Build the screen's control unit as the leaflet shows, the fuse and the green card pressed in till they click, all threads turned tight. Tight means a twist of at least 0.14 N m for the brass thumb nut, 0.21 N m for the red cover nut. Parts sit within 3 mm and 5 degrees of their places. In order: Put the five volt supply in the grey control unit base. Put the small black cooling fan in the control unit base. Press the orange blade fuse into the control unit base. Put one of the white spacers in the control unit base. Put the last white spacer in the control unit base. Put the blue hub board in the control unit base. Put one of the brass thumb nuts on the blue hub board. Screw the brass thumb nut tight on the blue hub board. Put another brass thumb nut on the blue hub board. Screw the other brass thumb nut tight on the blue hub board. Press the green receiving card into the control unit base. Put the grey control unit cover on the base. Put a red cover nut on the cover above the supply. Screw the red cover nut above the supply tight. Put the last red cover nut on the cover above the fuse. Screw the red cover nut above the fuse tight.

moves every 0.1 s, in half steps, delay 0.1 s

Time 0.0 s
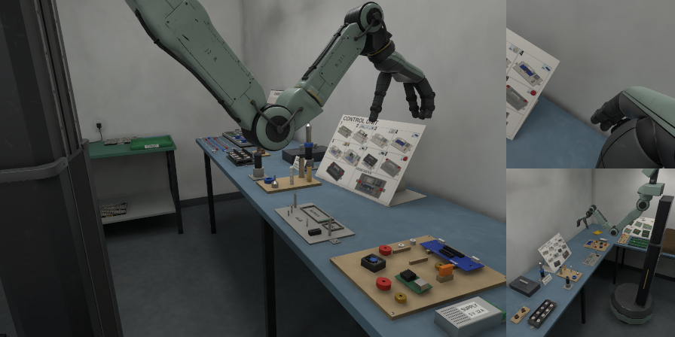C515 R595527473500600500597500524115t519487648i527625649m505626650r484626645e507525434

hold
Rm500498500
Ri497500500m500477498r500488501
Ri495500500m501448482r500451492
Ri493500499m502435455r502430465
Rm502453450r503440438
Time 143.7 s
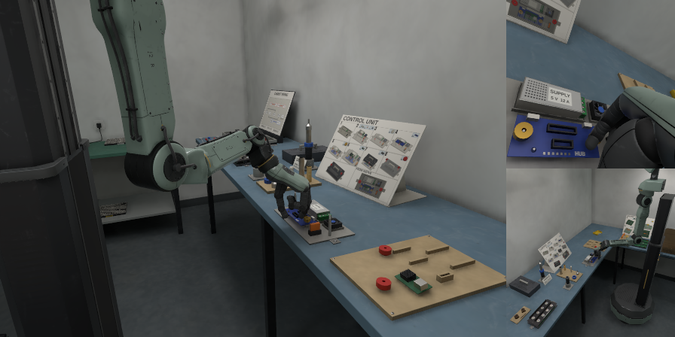C515 R527600482500600500598500479017t519528648i521578649m508552589r487548579e451538411

R528496497i498509501
R516498486i499502500
R503500478i500501500
R491502474
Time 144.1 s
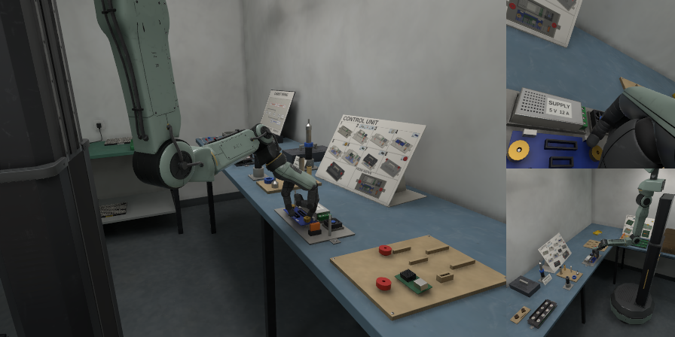C515 R533599482500600500598500479020t519529648i520583650m508552589r487548579e453538414

R487506469
R484510467
R476510474i499495499
R470508487i500494499
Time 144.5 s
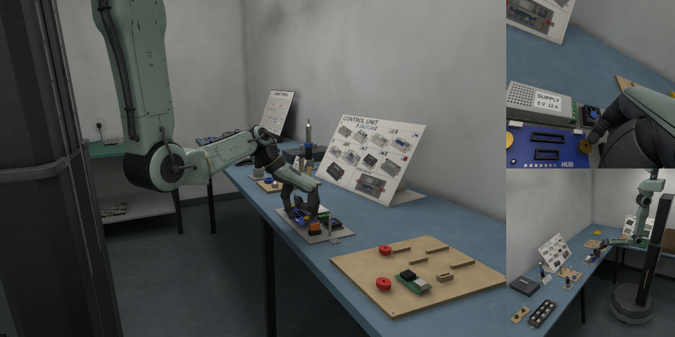C515 R531599476501600500598500480023t519529648i520589651m508552589r487548579e449538409

R473502503i500493499
R481500513
R497500522i500499500
R509500526i500501500
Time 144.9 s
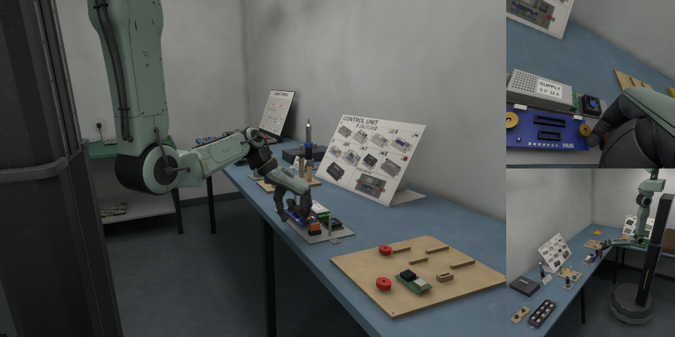C515 R526600476500600500598500479020t519528648i520583650m508552589r487548579e447538406

R515500531
R518500534i499507501
R526498525i498509501
R530494513i498510502
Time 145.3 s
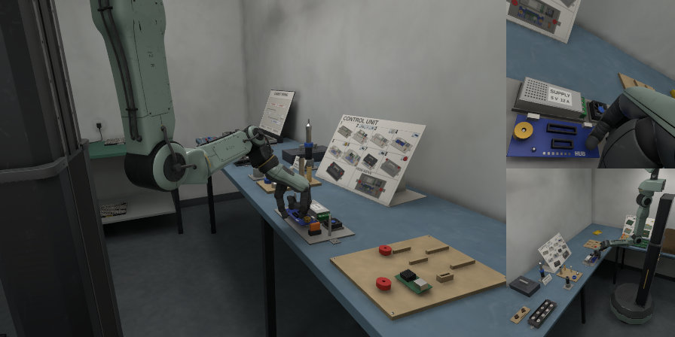C515 R527600482500600500598500479017t519529648i521578649m508552589r487548579e451538411

R527494497
R518498485i500501500
R504500475i500501500
R490504472i500501500
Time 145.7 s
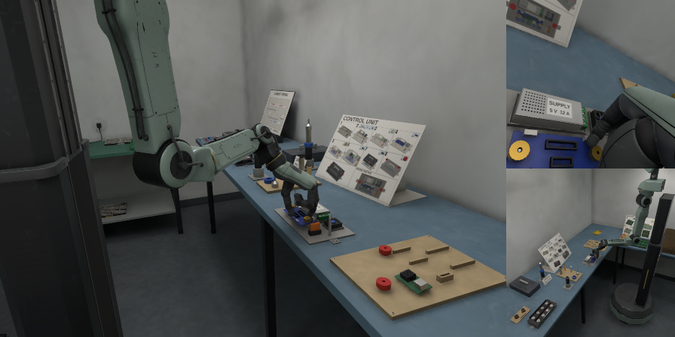C515 R533599482500600500598500479020t519529648i520583650m508552589r487548579e453538414

R488506470
R485510469
R477510476i499495499
R470508487
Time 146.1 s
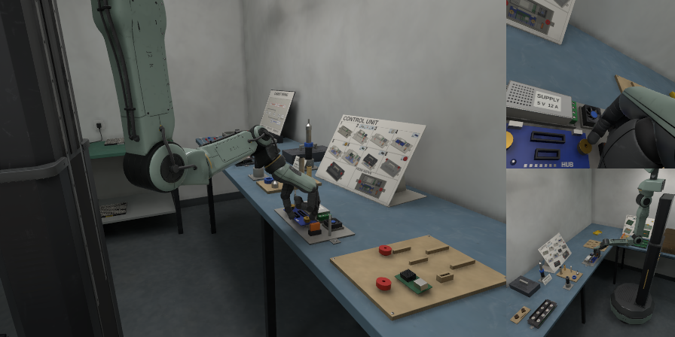C515 R531599475500600500598500480023t519529648i519589650m508552589r487548579e448538407

R473504503i500493499
R481500513i500495500
R495500523
R507500525i500500501
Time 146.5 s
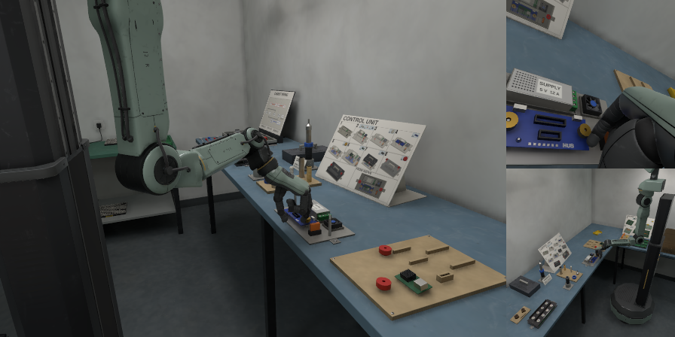C515 R526600476500600500598500479019t519528648i520582650m508552589r487548579e448538407

R508500518i499503500
Ri499506501
Ri499508501
Ri498509501
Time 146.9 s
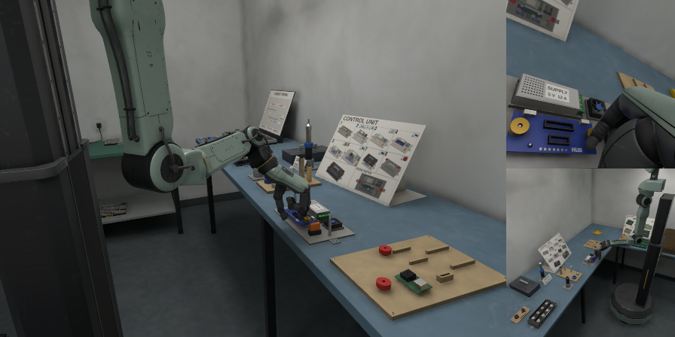C515 R526600479500600500598500479017t519529648i521577649m508552589r487548579e449538409

Ri498510501
R507502508i498511501
R513500519i498512501
R520498523i498514502
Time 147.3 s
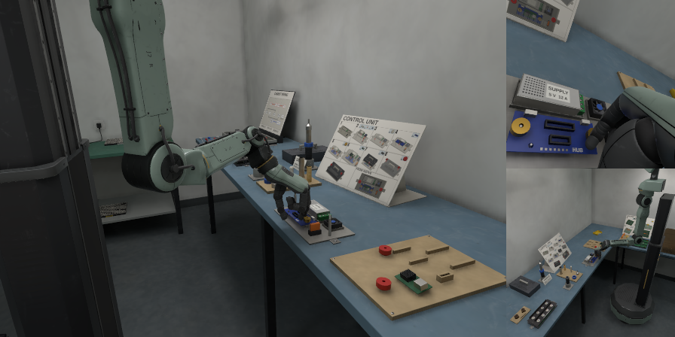C515 R526600480500600500598500479017t519529648i521578649m508552589r487548579e450538409

R531496517i498514502
R533494503i498515502
R523496488i498508500
R510498480i499504500
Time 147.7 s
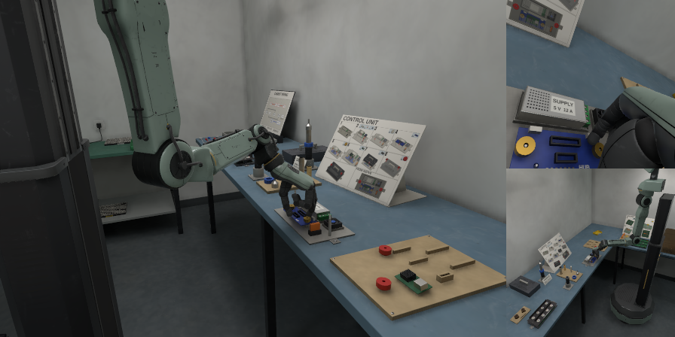C515 R531599483500600500598500479021t519529648i519586650m508552589r487548579e453538414

R497504473
R490506472
R490508470i500499500
R483508474i500496500
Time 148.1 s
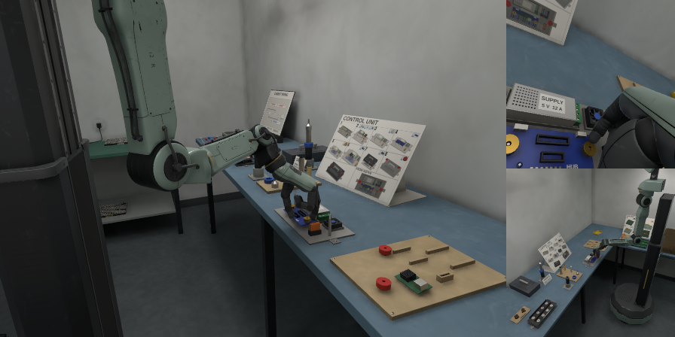C515 R532599478500600500598500480024t519528648i519591650m508552589r487548579e450538410

R475504483i500494500
R473500496i501493500
R480500509i501493500
R492502520i500497499
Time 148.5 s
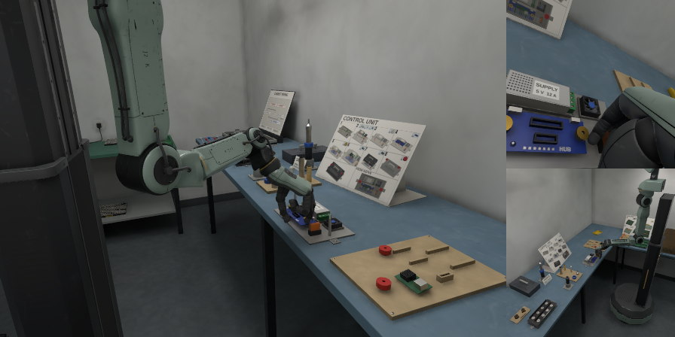C515 R527600475500600500598500479022t519528648i519587650m508552589r487548579e447538406

R505500526
R513500531i500501500
R516500535i499504501
R522498528i499507502
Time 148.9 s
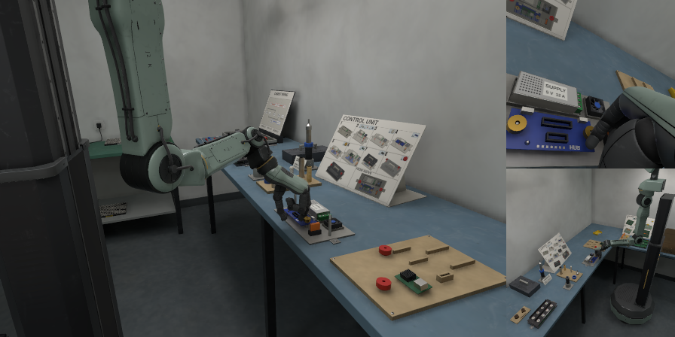C515 R526600479500600500598500479017t519528648i521577648m508552589r487548579e449538409

R529496517i499508501
R531492504i498510501
R522496490i499505500
R508500480i500499500
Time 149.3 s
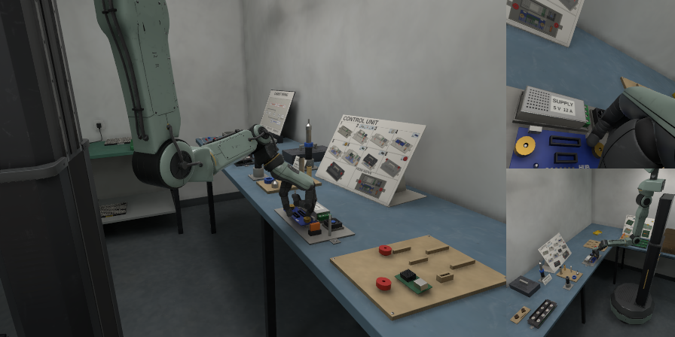C515 R532599483500600500598500479021t519529648i520585650m508552589r487548579e453538414

R495502474i500501501
R490504472
R487510469
R479512471i499497499
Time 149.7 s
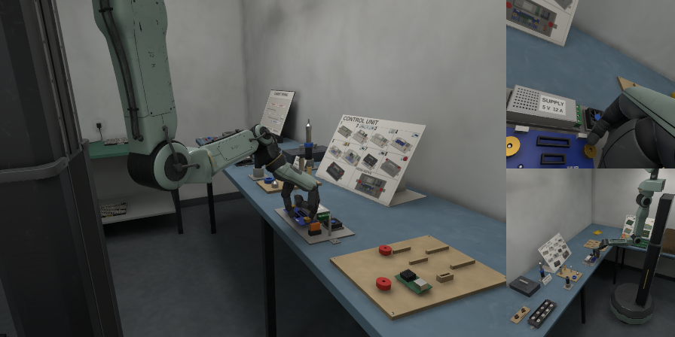C515 R532599478501600500598500480022t519529648i520587651m508552589r487548579e450538409

R472512480i499495499
R471508495i500493499
R478502510
R489500518i500497500
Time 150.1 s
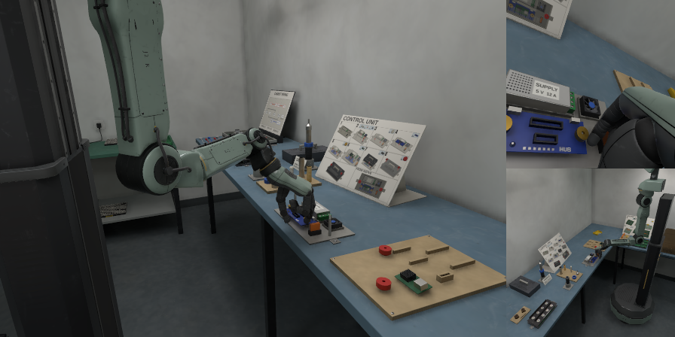C515 R527600475500600500598500479021t519528648i520584650m508552589r487548579e447538406

R505500526
R512500530i499501500
R516500533
R521498529i498508501
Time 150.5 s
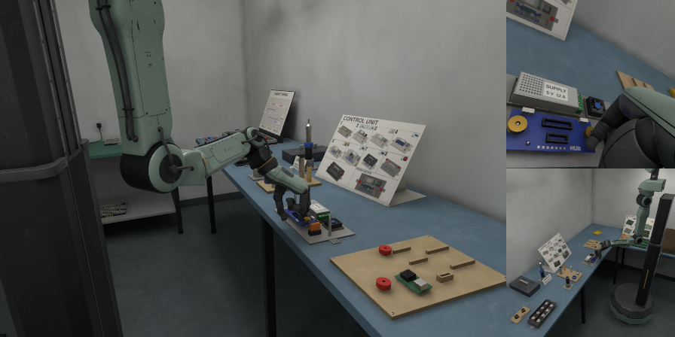C515 R527600479500600500598500479017t519528648i521577649m508552589r487548579e450538409

R527494518i498509501
R530492502i498510501
R522496490i499503500
R508500480i500499500
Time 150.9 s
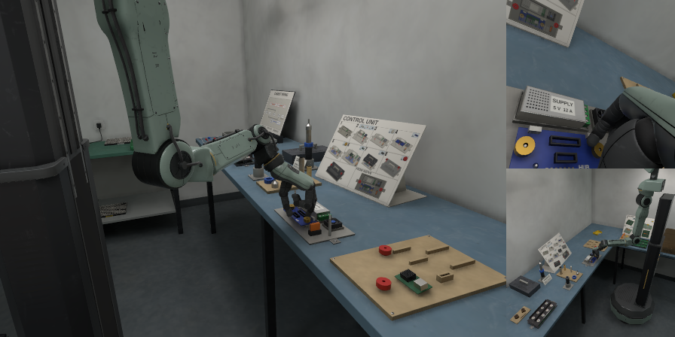C515 R532599483500600500598500479021t519529648i520585650m508552589r487548579e453538414

R495502474
R488504472
R487510469
R479514471
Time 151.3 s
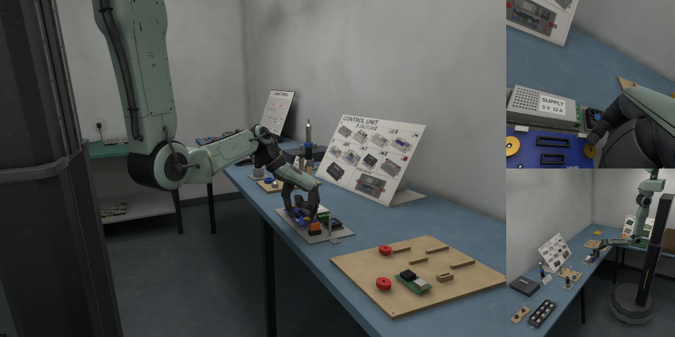C515 R532598479500600501598500480021t519529648i520586650m508552589r487548579e451538411

R471514478i499497500
R475512489i500497500
R489504499
Ri500499500
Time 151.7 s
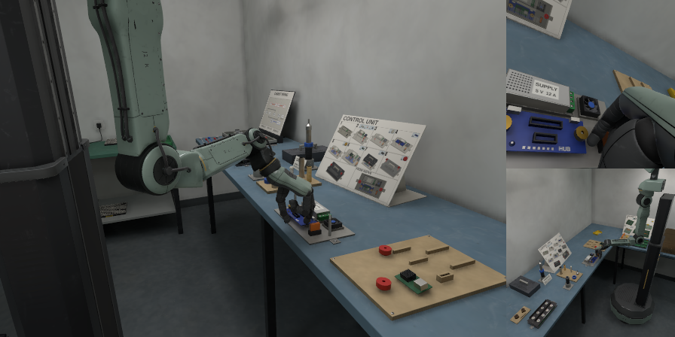C515 R528600474500600500598500479020t519528648i520584650m508552589r487548579e447538406

hold
hold
R495500504
R489500510
